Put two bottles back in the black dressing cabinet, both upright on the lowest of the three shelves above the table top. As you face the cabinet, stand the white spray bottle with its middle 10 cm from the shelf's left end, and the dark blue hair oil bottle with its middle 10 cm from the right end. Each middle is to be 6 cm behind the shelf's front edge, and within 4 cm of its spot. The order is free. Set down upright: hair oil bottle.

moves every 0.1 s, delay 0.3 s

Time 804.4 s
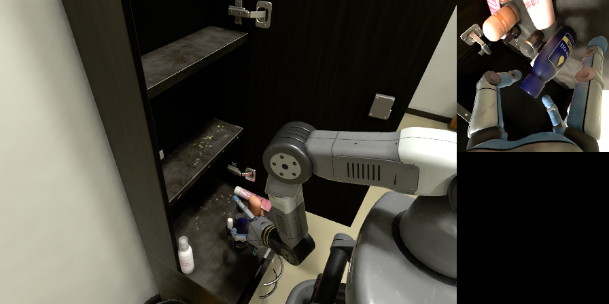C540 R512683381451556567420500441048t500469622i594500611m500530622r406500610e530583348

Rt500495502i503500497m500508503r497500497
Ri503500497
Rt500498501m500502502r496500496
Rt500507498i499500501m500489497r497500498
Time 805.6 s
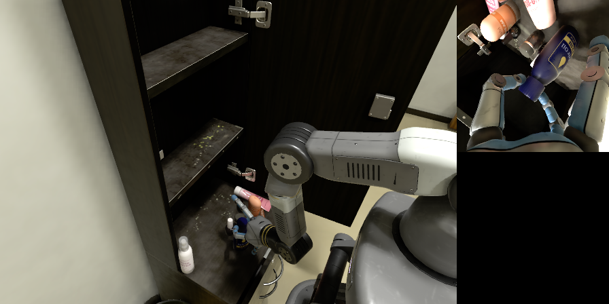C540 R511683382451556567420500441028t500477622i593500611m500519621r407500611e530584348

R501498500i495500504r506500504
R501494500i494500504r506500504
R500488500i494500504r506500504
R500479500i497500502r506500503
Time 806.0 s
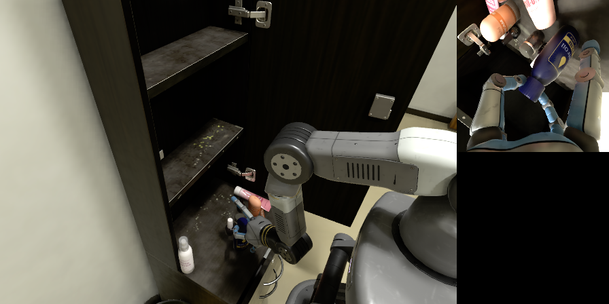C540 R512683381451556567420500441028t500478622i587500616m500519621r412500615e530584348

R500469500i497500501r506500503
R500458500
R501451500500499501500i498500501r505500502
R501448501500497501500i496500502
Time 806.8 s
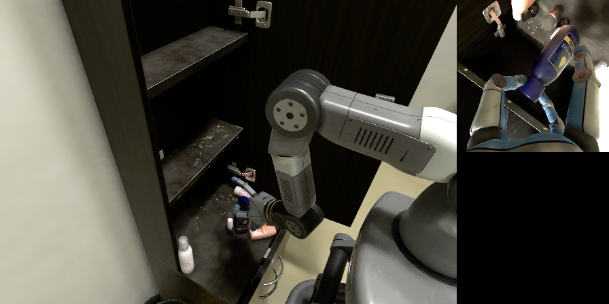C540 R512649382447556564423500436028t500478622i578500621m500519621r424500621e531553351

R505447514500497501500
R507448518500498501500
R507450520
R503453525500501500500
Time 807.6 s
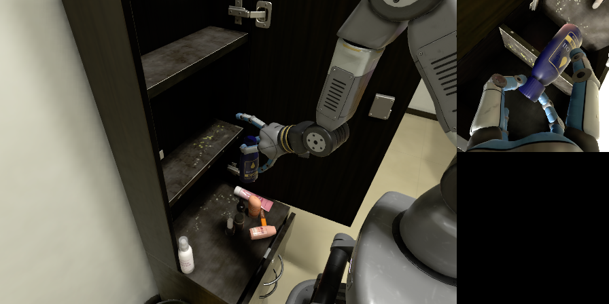C540 R514606398445556562425500433028t500478622i576500622m500519621r425500621e560511346

R473489543501502500500
R470498541
R470504538
R473508532
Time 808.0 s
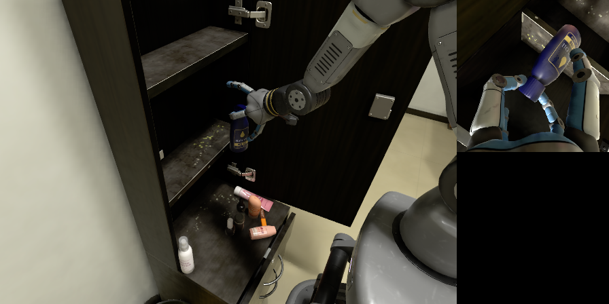C540 R504598417447556564423500436028t500478622i576500622m500519621r425500621e561511348

R477509526
R482510519
R486511512
R491509506500499501500
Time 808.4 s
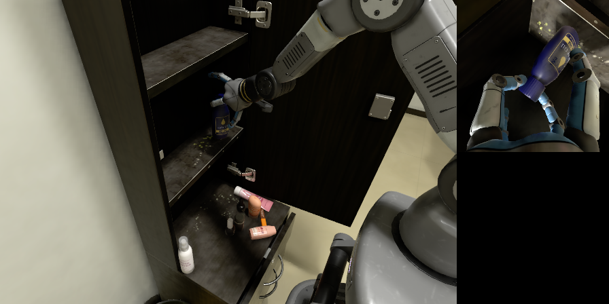C540 R493602430448556564423500437028t500478622i576500622m500519621r425500621e554522356

R495506503
hold
R500500500500500500500
R501499499
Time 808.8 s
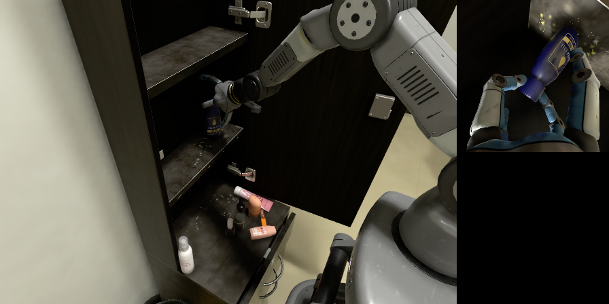C540 R489606434447556564423500436028t500478622i576500622m500519621r425500621e551528359

hold
hold
hold
R501499500
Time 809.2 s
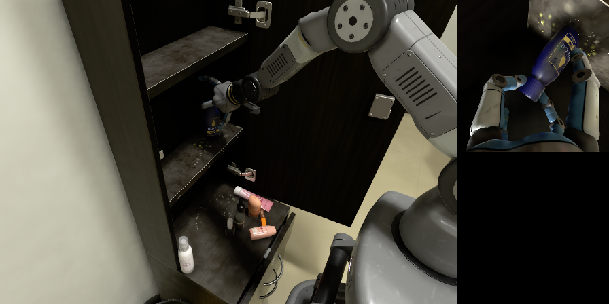C540 R489606434447556564423500436028t500478622i576500622m500519621r425500621e551528359

R501501500
R501503500
R501503500
R501503499
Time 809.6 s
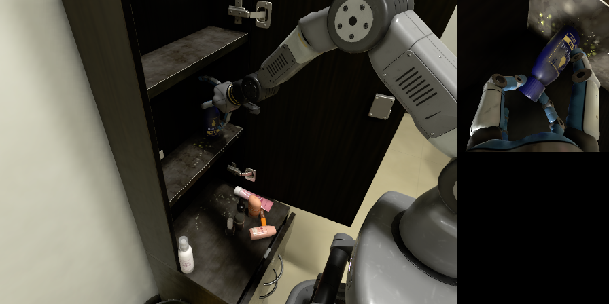C540 R489607434447556564423500436028t500478622i576500622m500519621r425500621e551528359

R501503499
R501498500
hold
hold
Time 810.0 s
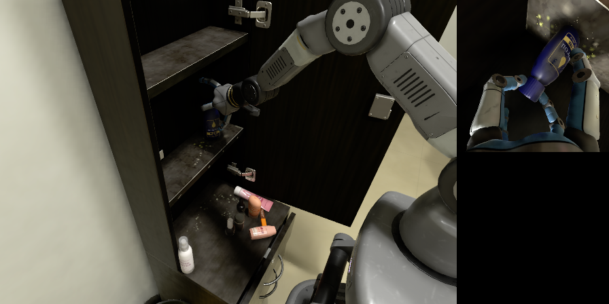C540 R488608434447555564423500436027t500478622i576500622m500519621r425500621e550529360

hold
hold
hold
R501499499t500510496m500487495
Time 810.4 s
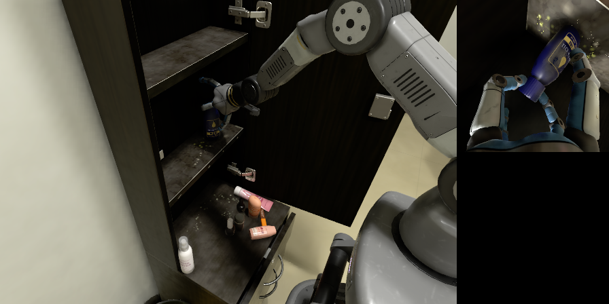C540 R489608434447556564423500436028t500478622i576500622m500519621r425500621e550529360

Rt500503499m500495499
Rt500499500m500501500
Rt500497500m500503500
Rt500496500m500503499
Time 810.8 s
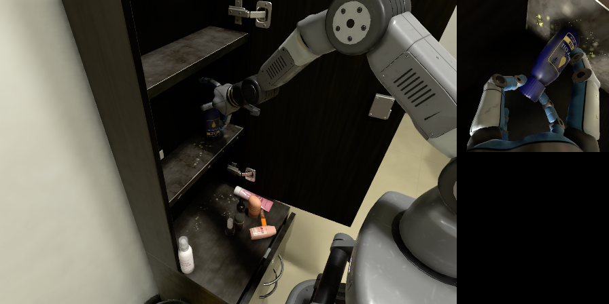C540 R489608434447556564423500436029t500477622i576500622m500520622r425500621e550529360

hold
Rt500499500i503500499m500503500r497500499
hold
Rt500495500i506500497m500508501r494500497
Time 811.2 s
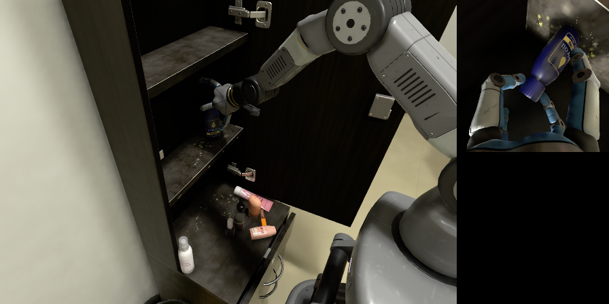C540 R489608434447556564423500436036t500473622i576500622m500523622r425500621e550529360

R504498497t500488501i511500493m500514501r489500494
R508497492t500488501i511500493m500513501r489500493
R513495485i511500493m500510501r489500493
R517495478i508500494m500505500r491500493
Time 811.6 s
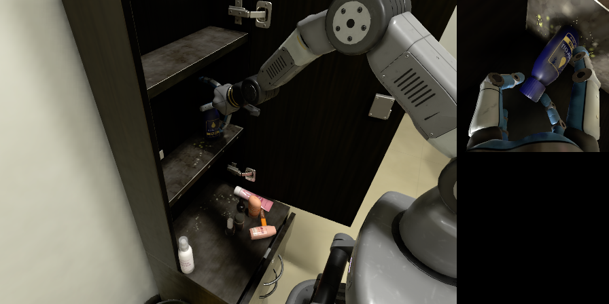C540 R489608434447556564423500436047t500469623i582500619m500530623r418500619e551528359

R518496468500498500500i507500495r493500495
R518497459500497500500t500499500r495500496
R517497453500496500500m500501500
R515499450500494500500i501500499
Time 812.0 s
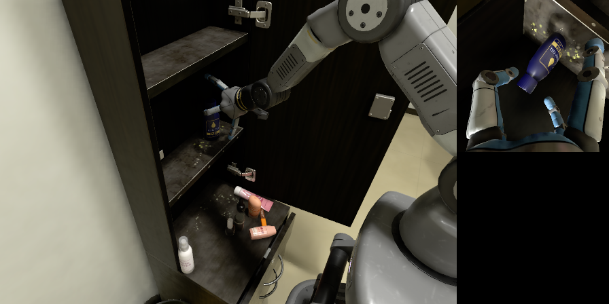C540 R495606423446556563424500435064t500461623i593500611m500539623r406500611e554521355

R512502450500493500500
R511505450500493500500
R509509450500494500500
R506514451500495500500
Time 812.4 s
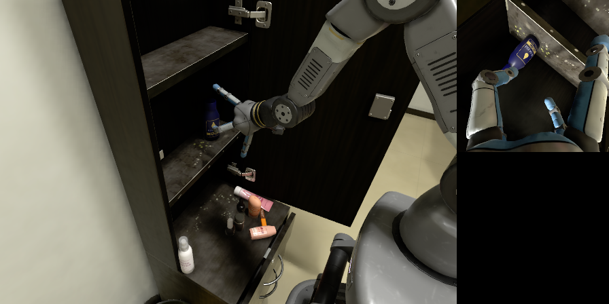C540 R501606402441555559429500429065t500460623i596500609m500539623r404500608e556514347

R503520453
R499526456
R495532461
R492536465500502500500
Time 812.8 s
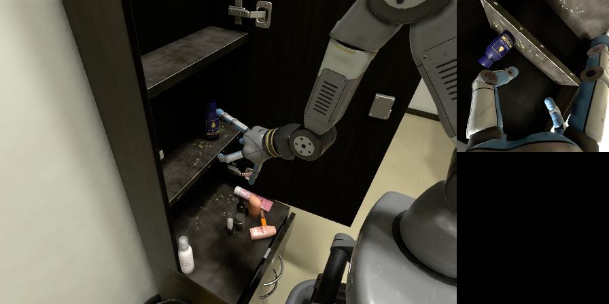C540 R503614377437555555434500425065t500460623i596500609m500539623r404500608e550514341

R489539471500505501500
R487542475500506501500
R485544479500507500500
R484545482500508500500
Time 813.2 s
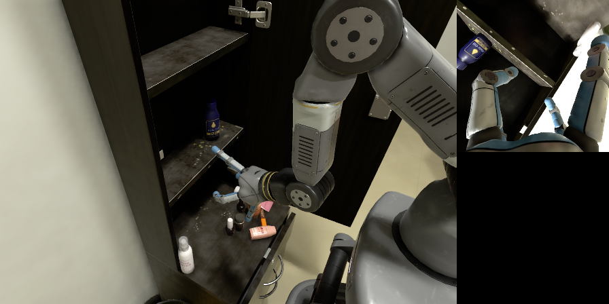C540 R498631363440555558431500428065t500460623i596500609m500539623r404500608e532530332

R483545485500507500500
R483545486500506500500
R484543486500505500500
R484541487500504500500
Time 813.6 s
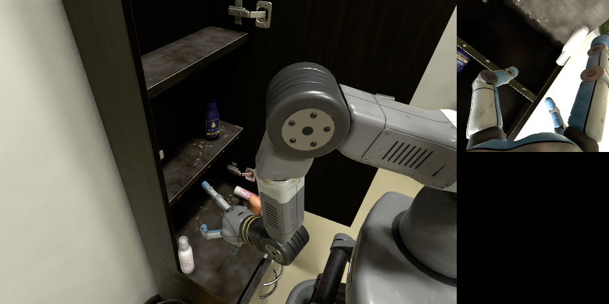C540 R491652356446554565423500436065t500460623i596500609m500539623r404500608e521550320

R486536488
R489530490
R491523493
R493518494
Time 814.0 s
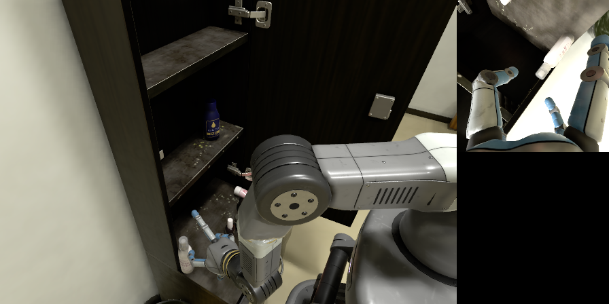C540 R484668351450554568420500440065t500460623i596500609m500539623r404500608e519570312

R496512496
R498506498499499500500
R499502499
hold
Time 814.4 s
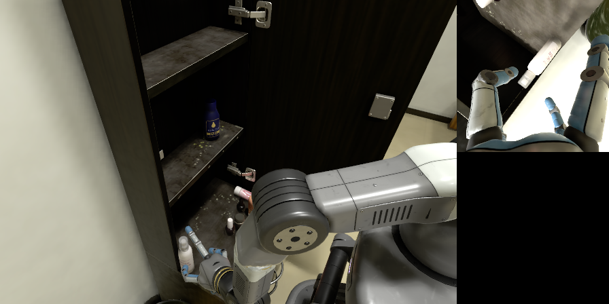C540 R481677348450554567420500440065t500460623i596500609m500539623r404500608e520579310

hold
hold
R499500503
R497503506
R494507511
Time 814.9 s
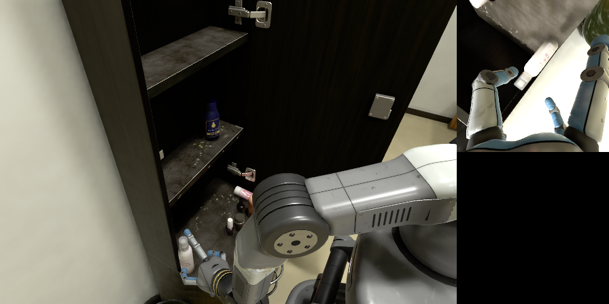C540 R480678348449555567420500439065t500460623i596500609m500539623r404500608e521580310

R491509515
R489512516
R488512517
R489511516
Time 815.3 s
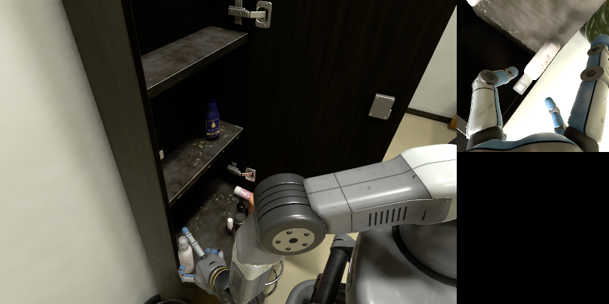C540 R477681353449555567420500440065t500460623i596500609m500539623r404500608e521584314

R491509513
R493507510
R495505508t500501500
R497503505t500505499i499500501m500493499r501500501
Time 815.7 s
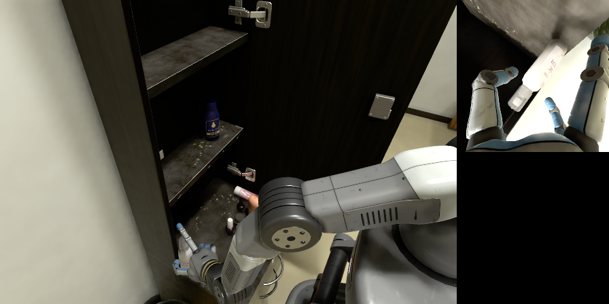C540 R472687359450555567420500440065t500460623i596500609m500539623r404500608e524591319

R498501503t500503500i501500500m500497500r501500500
Rt500506499i499500501m500491499
Rt500501500i500500499m500499500r499500499
R500499500t500499500m500501500r497500497
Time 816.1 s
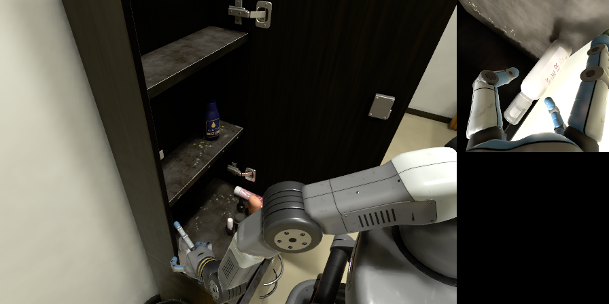C540 R470689362449555567420500440059t500464623i596500609m500536623r404500609e526595321

Ri502500498m500503501r497500497
Rr497500497
Rt500505500m500495500
R501499501t500511500m500488500r497500497
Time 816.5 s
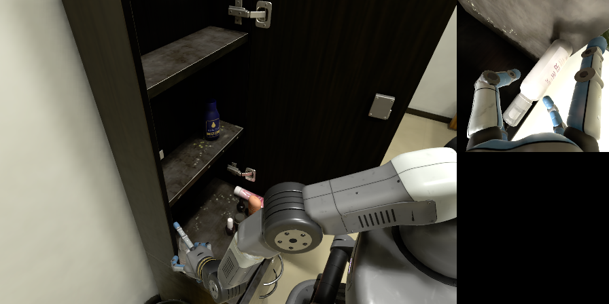C540 R470689362449555567420500440058t500464623i594500611m500536623r406500611e526595321

R500499501t500511500i502500498m500488500
Rt500511500m500488500
Rt500503500m500497499
Rt500505498i501500499m500491496r498500498
Rt500510495i499500501m500483492r501500500
